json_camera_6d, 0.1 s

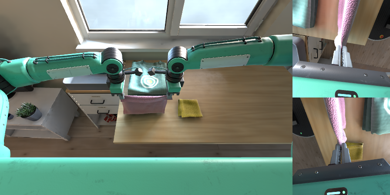R 111 -10 603, 0 58 81, -3 -81 58, 4. L -119 -8 604, 0 57 82, 0 82 -57, 4. Base. Head 0 54. Camera 1456, 0 -58 -81
{"right": {"position": [0.111, -0.010, 0.603], "rotation": [-1.000, 0.023, -0.012, -0.025, -0.813, 0.582], "gripper": 0.004}, "left": {"position": [-0.119, -0.008, 0.604], "rotation": [1.000, 0.000, 0.000, 0.000, 0.819, -0.575], "gripper": 0.004}, "base": [0.000, 0.000, 0.000], "head": [0.000, 0.948]}

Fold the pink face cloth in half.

{"right": {"position": [0.115, -0.041, 0.597], "rotation": [-1.000, 0.013, -0.003, -0.012, -0.818, 0.575], "gripper": 0.000}, "left": {"position": [-0.115, -0.039, 0.598], "rotation": [1.000, 0.000, 0.001, 0.001, 0.820, -0.572], "gripper": 0.000}, "base": [0.000, 0.000, 0.000], "head": [-0.001, 0.948]}
